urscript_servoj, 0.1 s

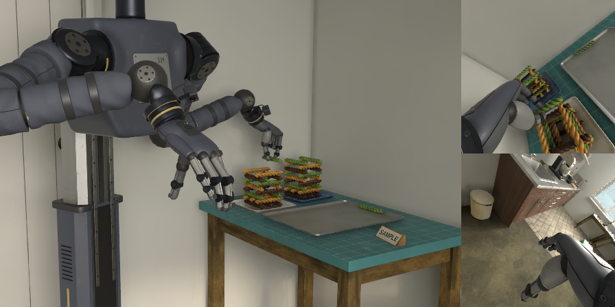R joints 37 69 -36 125 -129 76 -133, 490 -307 283, 0 0 -100, 100 0 0, 96, tips 15 -12 123, 21 106 124, 4 106 125, -13 107 122, -28 104 102. L joints -42 17 86 102 46 -71 1, 25 708 167, 1 0 -100, -39 -92 0, 3, tips 15 -34 124, 16 -58 126, 7 -45 63, -10 -42 56, -22 -41 51. Torso joints 791. Base. Camera 1151 -1181 541, -56 81 -16, 82 57 0
servoj([0.6502, 1.2019, -0.6255, 2.1813, -2.2448, 1.3309, -2.3255]) # right
rq_move(0) # right
set_thumb([0.015, -0.012, 0.123]) # right
set_index([0.021, 0.106, 0.124]) # right
set_middle([0.004, 0.106, 0.125]) # right
set_ring([-0.013, 0.107, 0.122]) # right
set_little([-0.028, 0.104, 0.102]) # right
servoj([-0.7329, 0.2895, 1.4949, 1.7884, 0.8013, -1.2399, 0.0126]) # left
rq_move(248) # left
set_thumb([0.015, -0.034, 0.124]) # left
set_index([0.016, -0.058, 0.126]) # left
set_middle([0.007, -0.045, 0.063]) # left
set_ring([-0.010, -0.042, 0.056]) # left
set_little([-0.022, -0.041, 0.051]) # left
set_torso([0.791])
set_base([0.000, 0.000, 0.0000])

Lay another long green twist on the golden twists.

servoj([-0.7222, 0.2805, 1.4803, 1.7788, 0.7891, -1.2216, 0.0060]) # left
rq_move(255) # left
set_thumb([0.016, -0.045, 0.121]) # left
set_index([0.018, -0.047, 0.122]) # left
set_middle([0.007, -0.044, 0.063]) # left
set_little([-0.021, -0.041, 0.052]) # left
set_base([0.000, 0.000, -0.0005])
